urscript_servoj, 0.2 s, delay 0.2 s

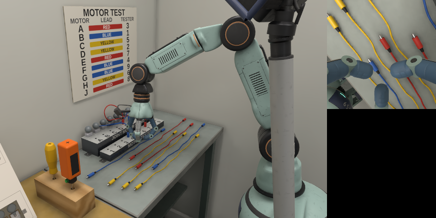R joints -15 10 101 9 60 75, 411 158 113, -9 17 -98, 43 -88 -19, 24, tips 0 -20 133, 18 10 133, -17 10 133. Torso joints 136. Base. Camera -106 853 587, 48 -79 -37, -85 -53 3
servoj([-0.2682, 0.1773, 1.7715, 0.1523, 1.0393, 1.3048])
rq_move(212)
set_thumb([0.000, -0.020, 0.133])
set_index([0.018, 0.010, 0.133])
set_middle([-0.017, 0.010, 0.133])
set_torso([0.136])
set_base([0.000, 0.000, 0.0000])

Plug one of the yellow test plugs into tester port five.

servoj([-0.3861, 0.1102, 1.9543, 0.2666, 0.8456, 1.6035])
rq_move(211)
set_index([0.018, 0.011, 0.133])
set_middle([-0.018, 0.011, 0.133])
